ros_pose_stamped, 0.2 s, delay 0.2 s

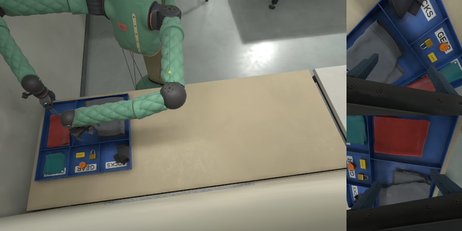R 742 -267 247, 15 2 -99, -67 -73 -11, 110. L 808 16 239, 1 0 -100, 92 -38 1, 110. Base. Camera 917 597 1237, -34 -15 -93, -35 94 -2
right_pose: {position: {x: 0.7417, y: -0.2666, z: 0.2467}, orientation: {x: -0.929, y: 0.363, z: -0.064, w: 0.036}}
right_gripper: {position: 0.1100}
left_pose: {position: {x: 0.8083, y: 0.0157, z: 0.2395}, orientation: {x: 0.832, y: 0.555, z: 0.002, w: 0.003}}
left_gripper: {position: 0.1100}
base: {forward: 0.0000, left: 0.0000, turn_left: 0.000}

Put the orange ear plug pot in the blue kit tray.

right_pose: {position: {x: 0.7418, y: -0.2667, z: 0.2467}, orientation: {x: -0.929, y: 0.363, z: -0.065, w: 0.036}}
left_pose: {position: {x: 0.7486, y: 0.0306, z: 0.2622}, orientation: {x: 0.897, y: 0.442, z: 0.000, w: -0.001}}
